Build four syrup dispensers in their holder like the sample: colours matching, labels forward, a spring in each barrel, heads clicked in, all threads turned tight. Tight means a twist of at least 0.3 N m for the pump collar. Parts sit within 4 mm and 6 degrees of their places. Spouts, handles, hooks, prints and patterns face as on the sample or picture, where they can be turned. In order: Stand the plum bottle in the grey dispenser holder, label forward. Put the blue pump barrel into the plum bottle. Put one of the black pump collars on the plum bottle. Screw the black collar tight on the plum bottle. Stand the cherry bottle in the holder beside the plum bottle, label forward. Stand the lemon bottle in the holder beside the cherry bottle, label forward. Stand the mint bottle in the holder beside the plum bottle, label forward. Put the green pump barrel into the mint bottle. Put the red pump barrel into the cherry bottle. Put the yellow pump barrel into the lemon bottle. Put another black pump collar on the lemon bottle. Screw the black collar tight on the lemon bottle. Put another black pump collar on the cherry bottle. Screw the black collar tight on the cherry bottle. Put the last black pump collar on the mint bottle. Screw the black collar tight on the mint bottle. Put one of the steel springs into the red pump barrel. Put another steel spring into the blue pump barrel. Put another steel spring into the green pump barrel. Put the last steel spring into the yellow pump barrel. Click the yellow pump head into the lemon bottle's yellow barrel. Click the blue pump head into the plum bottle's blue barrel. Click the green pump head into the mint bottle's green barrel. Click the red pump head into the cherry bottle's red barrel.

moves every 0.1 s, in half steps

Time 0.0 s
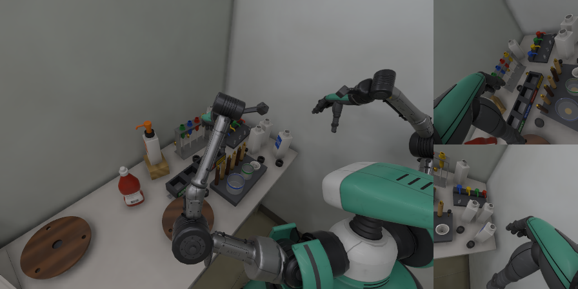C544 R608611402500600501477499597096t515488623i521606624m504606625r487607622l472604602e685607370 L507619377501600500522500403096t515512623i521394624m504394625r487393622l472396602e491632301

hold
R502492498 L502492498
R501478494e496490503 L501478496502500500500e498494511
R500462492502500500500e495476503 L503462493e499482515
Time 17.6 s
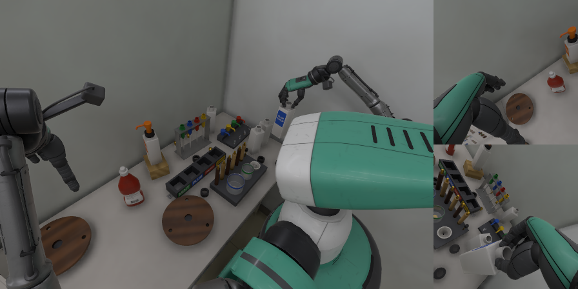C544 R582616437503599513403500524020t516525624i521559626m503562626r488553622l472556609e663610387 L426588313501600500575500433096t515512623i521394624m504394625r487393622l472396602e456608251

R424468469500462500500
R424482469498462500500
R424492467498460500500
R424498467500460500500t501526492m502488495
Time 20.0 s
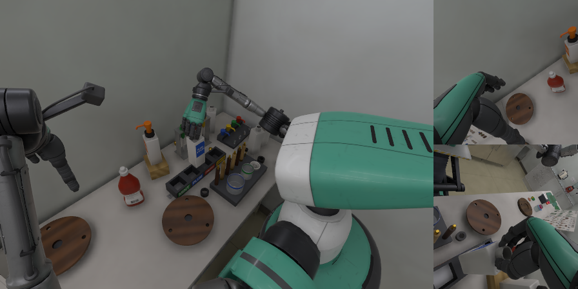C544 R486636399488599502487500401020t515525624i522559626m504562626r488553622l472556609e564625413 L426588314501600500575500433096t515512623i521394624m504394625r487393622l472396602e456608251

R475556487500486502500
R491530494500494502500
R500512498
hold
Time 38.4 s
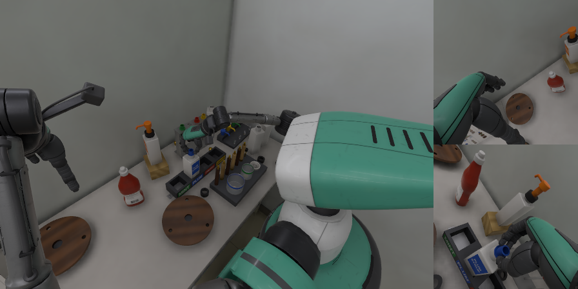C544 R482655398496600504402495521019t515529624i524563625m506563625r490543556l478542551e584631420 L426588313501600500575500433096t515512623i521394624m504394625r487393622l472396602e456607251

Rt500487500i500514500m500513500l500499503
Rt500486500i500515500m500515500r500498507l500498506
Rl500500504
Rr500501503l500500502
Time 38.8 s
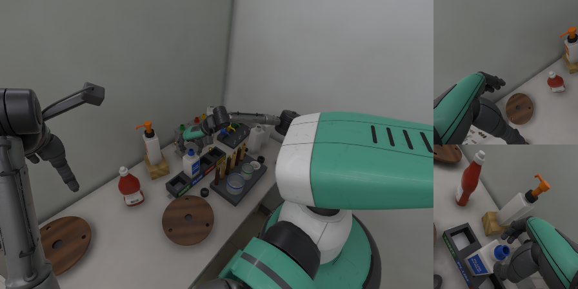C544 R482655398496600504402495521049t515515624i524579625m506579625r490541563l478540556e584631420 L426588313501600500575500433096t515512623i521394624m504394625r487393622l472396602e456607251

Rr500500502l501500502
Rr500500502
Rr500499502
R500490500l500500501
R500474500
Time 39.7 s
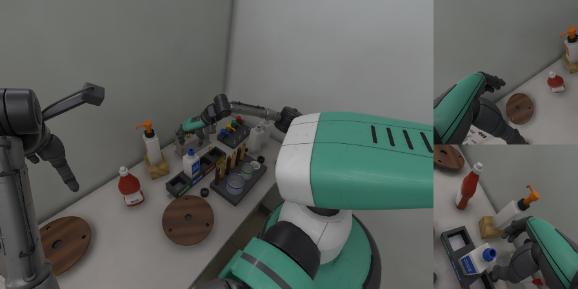C544 R482645400496600505401496513052t515513624i524580625m506581625r490540566l478539559e583627421 L426588313501600500575500433096t515512623i521394624m504394625r487393622l472396602e456607251

R503490536505462495500
R504502538505462497500
R504508538505462497500
R504512538505462497500
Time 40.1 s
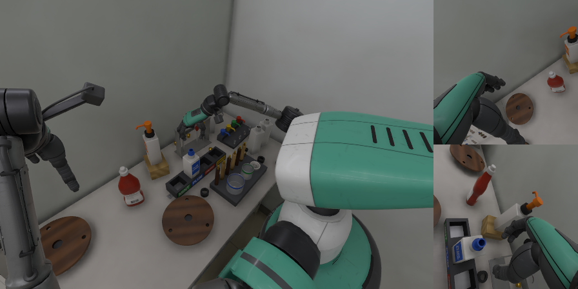C544 R483644408498600509401499485052t515513624i524580625m506581625r490540566l478539559e584627421 L426588314501600500575500433096t515512623i521394624m504394625r487393622l472396602e456607251

R504518538506462499500e504500501
R504522538508462498500e502502500
R504524538508462498500
R504526538508460498500
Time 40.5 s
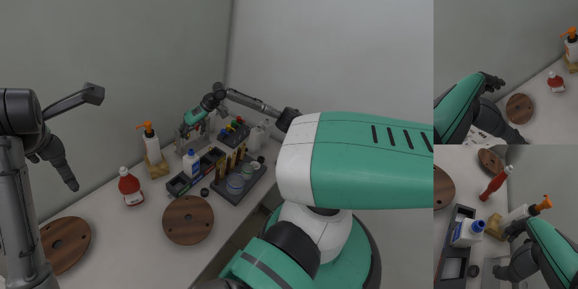C544 R483648417496599513409502458052t515513624i524580625m506581625r490540566l478539559e584628421 L426588313501600500575500433096t515512623i521394624m504394625r487393622l472396602e456607251

R504530538508460500500
R504536538508462500500
R505550536508464498500
R505570532506466499500
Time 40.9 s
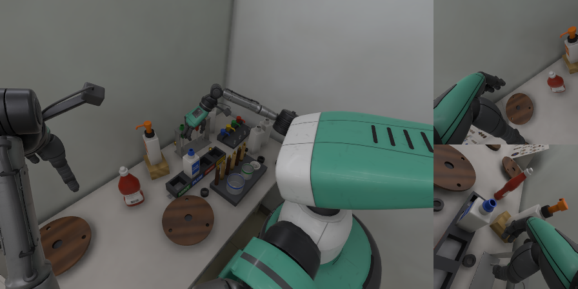C544 R484657425493598517424506435052t515513624i524580625m506581625r490540566l478539559e582631420 L426588313501600500575500433096t515512623i521394624m504394625r487393622l472396602e456607251

R503590524504474499500
R501602514504486499500
R501606504e507536494
R502604498e509534494
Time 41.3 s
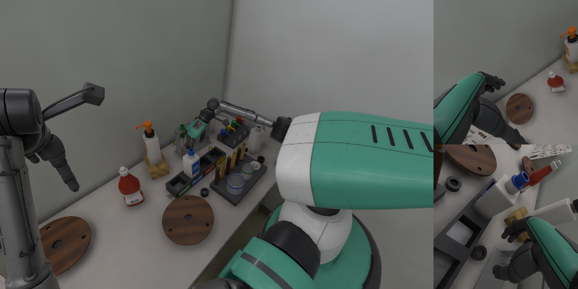C544 R484677428492598518433508426052t515513624i524580625m506581625r490540566l478539559e581638418 L426588313501600500575500433096t515512623i521394624m504394625r487393622l472396602e456607251

R502588498
R500562500
R500536500
R500514500
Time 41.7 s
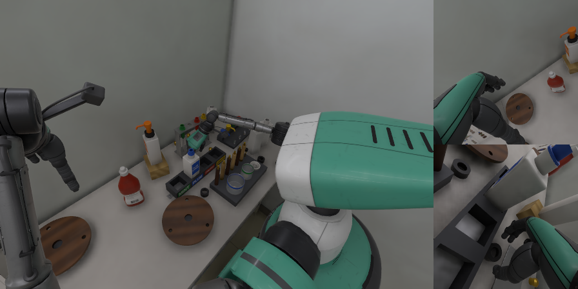C544 R484692428492598518433508426052t515513624i524580625m506581625r490540566l478539559e582644417 L426588313501600500575500433096t515512623i521394624m504394625r487393622l472396602e456607251

hold
hold
R502506500
R502514500
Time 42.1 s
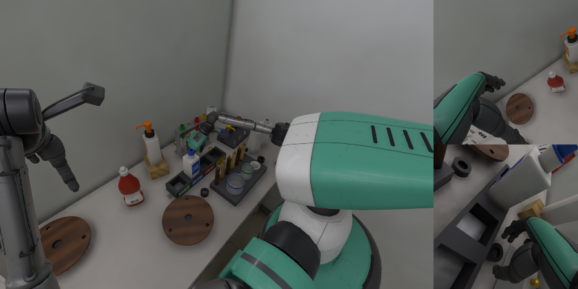C544 R484693428492598518433508426052t515513624i524580625m506581625r490540566l478539559e582644416 L426588313501600500575500433096t515512623i521394624m504394625r487393622l472396602e456607251

R502524500
R500528500
R500526500
R500518500
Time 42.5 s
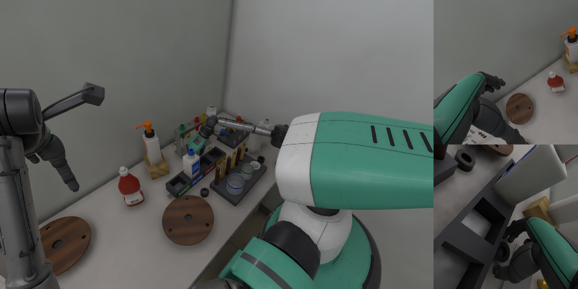C544 R484699428492598518433508426052t515513624i524580625m506581625r490540566l478539559e582646416 L426588313501600500575500433096t515512623i521394624m504394625r487393622l472396602e456607251

hold
hold
hold
Rt500505500i500495500m500495500
hold
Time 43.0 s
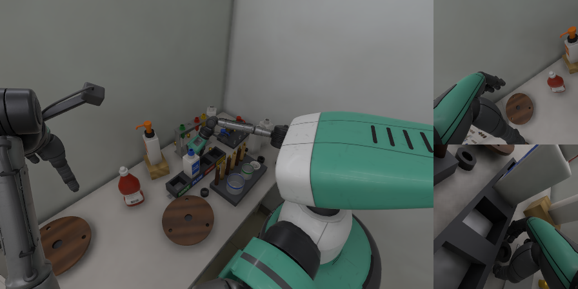C544 R484699428492598518433508426047t515515624i524577625m506578625r490540566l478539559e581646415 L426588313501600500575500433096t515512623i521394624m504394625r487393622l472396602e456607251

Rt500505500i500495500m501495500
Rt500504500i500495500m501495500
Rt500504500i500495500m500495500
Rt500504500i500495500m500495500
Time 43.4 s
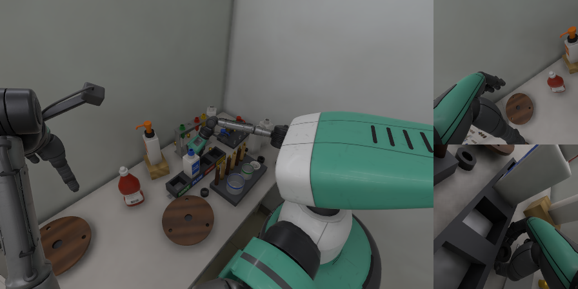C544 R484699428492598518433508426037t515520624i524572625m507572625r490540566l478539559e582646415 L426588313501600500575500433096t515512623i521394624m504394625r487393622l472396602e456607251

Rt500504500i500495500m500495500
Rt501500500i500499500m500495500
Rt501504499i500498499m500499499
Rt501509498i499497499m500498499r500500499l501501499
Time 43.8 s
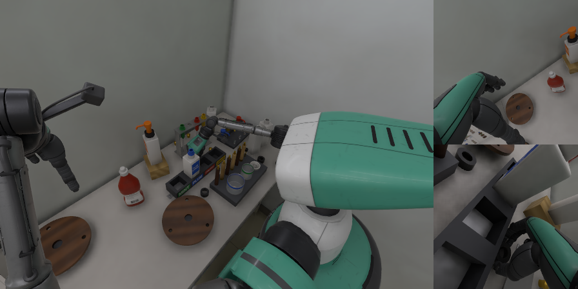C544 R484699428492598518433508426035t515520624i524570625m507570625r490540566l478539559e582646415 L426588313501600500575500433096t515512623i521394624m504394625r487393622l472396602e456607251

Rt500514497i499495499m500497498r500500497l501500497
Rt500512498i499494499m500495498l501500497
R500492498i499493499r500500497l501500497
R500478500r500500497l501500498
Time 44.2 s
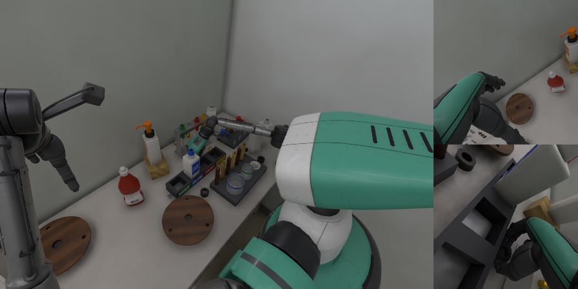C544 R484698428492598518433508426033t515522624i524570626m507570625r490540562l479539556e582646415 L426588313501600500575500433096t515512623i521394624m504394625r487393622l472396602e456607251

R500454500l500500498
R502430500r500500497l500500498
R502410500
R502400500r500501497l500501498e499458513
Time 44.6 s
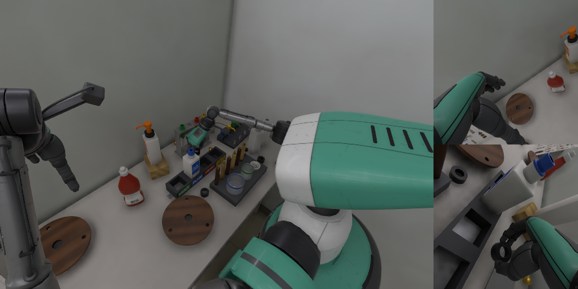C544 R485683428491598519433508426033t515522624i524570626m507570625r490540559l479539554e582642417 L426588313501600500575500433096t515512623i521394624m504394625r487393622l472396602e456607251

R500396500498500500500e496454511
R500396502e491456508
R499398496r499501498l500501499e489460506
R499398486500496500500e484460503
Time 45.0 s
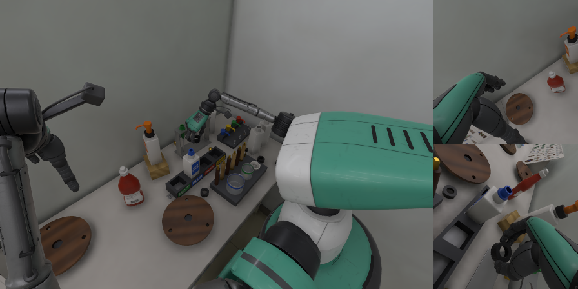C544 R485661427491598518433507426033t515522624i524570626m507570625r490541557l478541552e581633419 L426588313501600500575500433096t515512623i521394624m504394625r487393622l472396602e456607251

R498406470500492500500e482460502
R494412450500488500500r500502499l500501499e479466496
R491432428500484500500e474476495
R490450414500480500500
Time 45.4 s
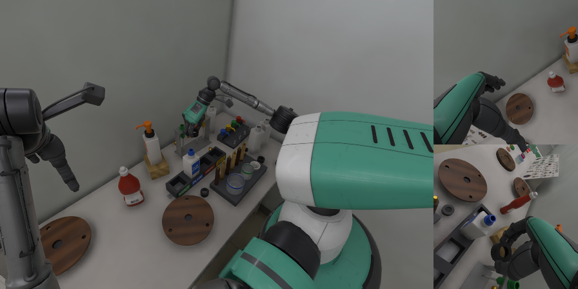C544 R483644415489598517441507420033t515522624i524570626m507570625r490543556l478542551e577626419 L426588313501600500575500433096t515512623i521394624m504394625r487393622l472396602e456607251

R489474408500478498500
R490486410500478500500
R493502426500482500500
R497516454500488500500
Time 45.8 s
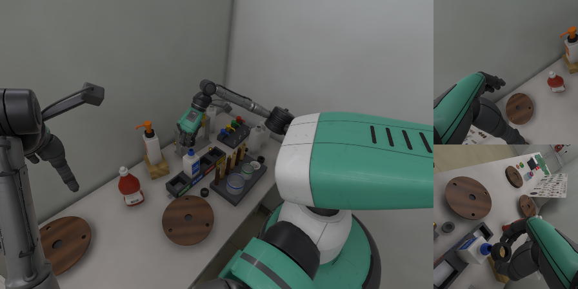C544 R481643398487598516453508412033t515522624i524570626m507570625r490543556l478542551e572625417 L426588313501600500575500433096t515512623i521394624m504394625r487393622l472396602e456607251

R498518480
R499510494
R500502498498500500500
hold
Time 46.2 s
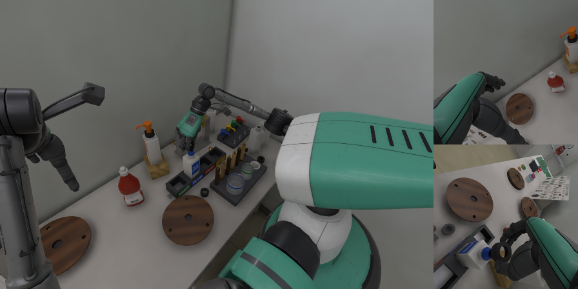C544 R481645397487598515454508411033t515522624i524570626m507570625r490543556l478542551e571627417 L426588314501600500575500433096t515512623i521394624m504394625r487393622l472396602e456607251

hold
R503508504497500496500
R505518505496500493500
R505526505496500493500
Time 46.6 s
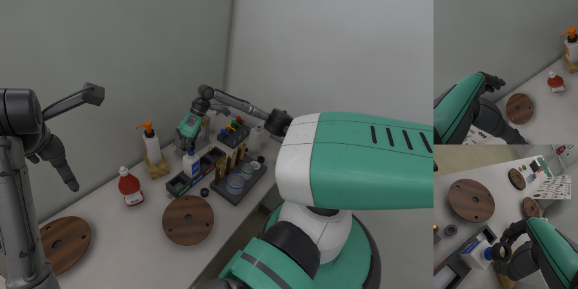C544 R481647397490599514454507411033t515522624i524570626m507570625r490543556l478542551e571628417 L426588313501600500575500433096t515512623i521394624m504394625r487393622l472396602e456607251

R503530504
R502530500
R502526500
R500520500
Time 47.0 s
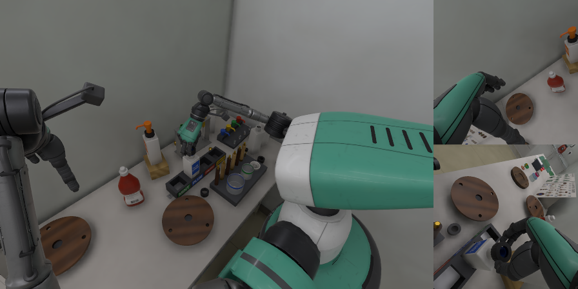C544 R482653398491599513454507411033t515522624i524570626m507570625r490543556l478542551e572631417 L426588313501600500575500433096t515512623i521394624m504394625r487393622l472396602e456607251

R500512500
R500508500
R500508500
R500508500
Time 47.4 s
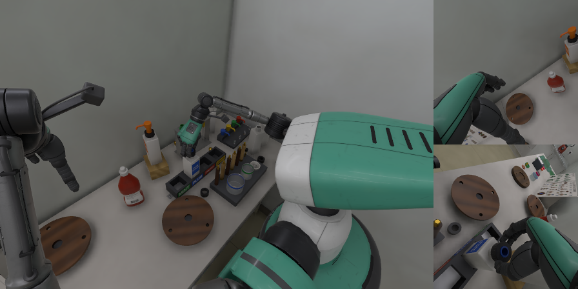C544 R481655398491599513454507411033t515521624i524569626m507570625r490543556l478542551e572632416 L426588313501600500575500433096t515512623i521394624m504394625r487393622l472396602e456607251

R500506500
hold
hold
R500504500500526500500t500514497i500493498m499495499e518496509
R498504500500558500500t500516497i500492498m499494499
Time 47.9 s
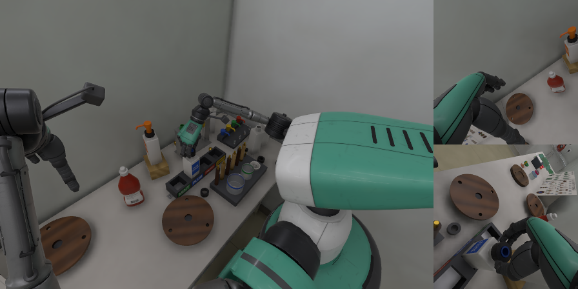C544 R481656398491599514449507415033t514521624i524569625m506569625r490543556l478542551e574632417 L426588313501600500575500433096t515512623i521394624m504394625r487393622l472396602e456607251

R498504500500582500500t501516497
R498504498500596500500t503516497
R496504501500604500500i498493498m500493498
R495504503500606500500
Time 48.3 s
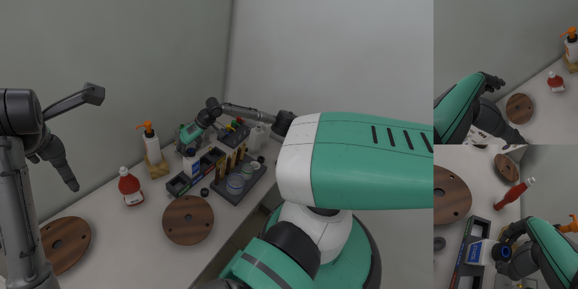C544 R481656398501599516407507464032t513522624i525569625m506570625r490543556l478542551e580630419 L426588313501600500575500433096t515512623i521394624m504394625r487393622l472396602e456607251

R496504503502606500500
R496504503502606500500e465482491
R496504503500606500500
R497504505502606500500
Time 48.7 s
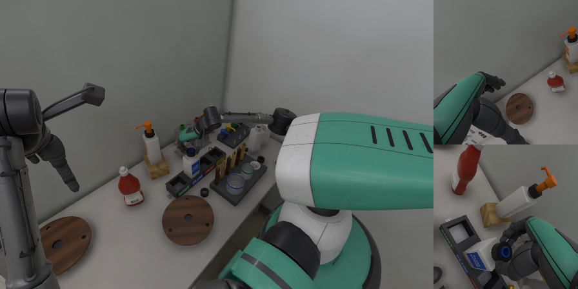C544 R481656398511599510408507538032t514522624i524569625m506569625r490543556l478542551e574627418 L426588313501600500575500433096t515512623i521394624m504394625r487393622l472396602e456608251

R499504504502606500500e434488469
R499504504502606500500e436466466
R501504504502606498500e437436464
R501504504502606498500e442420459
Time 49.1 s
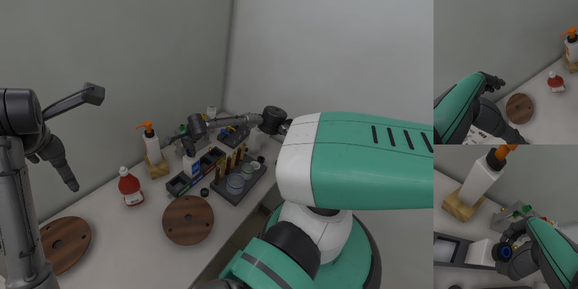C544 R481656398515599499459507591032t513522624i524569625m506569625r490543556l478542551e561620411 L426588313501600500575500433096t515512623i521394624m504394625r487393622l472396602e456607251

R503504504502606498500e445424452
R503502504502606500500t504516497e448432445
R503502504502606500500e453442442
R505502503500606500500e453452440
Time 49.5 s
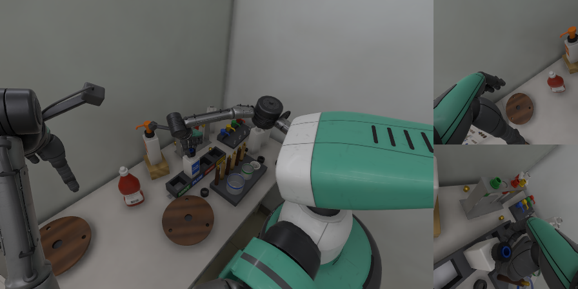C544 R481656398510599489533507594032t514522624i524569625m506569625r490543556l478542551e550605401 L426588313501600500575500433096t515512623i521394624m504394625r487393622l472396602e456607251

R505502503500606500500e457462439
R504502501500604500500e464472442
R502502502500592500500e469486451
R502500502500572500500e477496466
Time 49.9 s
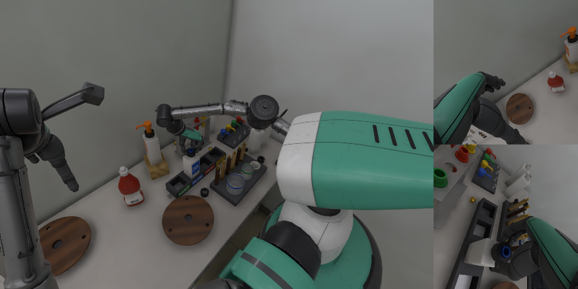C544 R481656398500599484588508548032t514522624i524569625m506569625r490543556l478542551e542599389 L426587313501600501575500433096t515512623i521394624m504394625r487393622l472396602e456607250

R500500502500542500500
hold
hold
hold
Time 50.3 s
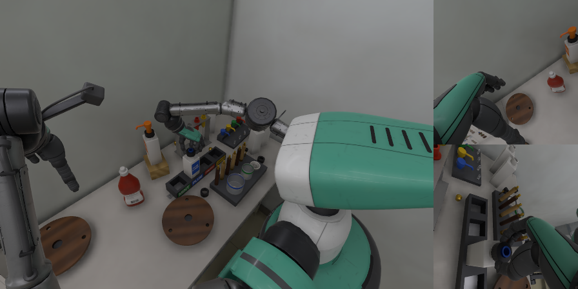C544 R481656398497599484595508531032t514522624i524569625m506569625r490543556l478542551e541600388 L426588313501600500575500433096t515512623i521394624m504394625r487393622l472396602e456607251

R502502500500496500500t502512498i499494499m500495499
R500502500500488498500t501504500i500498500m500498500
R500504500502466500500t500499500i500501500m500501500e508496511
R500504498504438499500i500501500
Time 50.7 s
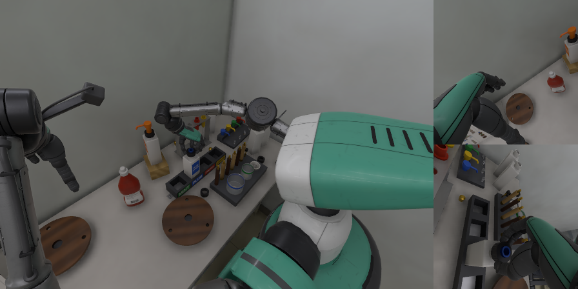C544 R482657398499599485591507541034t515521625i524570625m506570625r490543556l478542551e542599388 L426588313501600500575500433096t515512623i521394624m504394625r487393622l472396602e456607251

R500502498507412503500t499498500i500502500m500502500
R500500498509394504500t499498500i500502500m500503500
R502500498509388504500t500495500i500505500m500506500r500499501l500499501
R502500498507388505500t500496500i500505500r500499502e564456542
